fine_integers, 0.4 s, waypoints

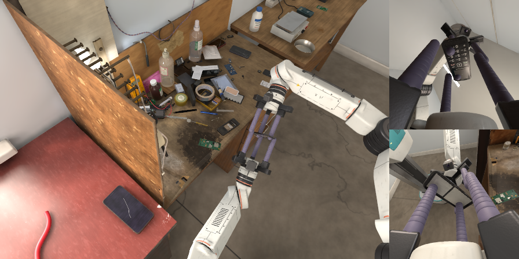R 580 -377 193, -26 83 -49, 75 49 44, 65. L 571 -384 173, 26 -83 49, 75 49 43, 80. Camera 464 179 959, 33 -44 -83, -75 -66 5
58027,-37711,19330,-8260,-21164,-10444,6505,57112,-38444,17350,8445,6782,-6735,8004

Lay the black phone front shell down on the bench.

58671,-38894,20101,-8308,-21159,-10349,5038,56510,-36941,16380,8452,6775,-6745,8004
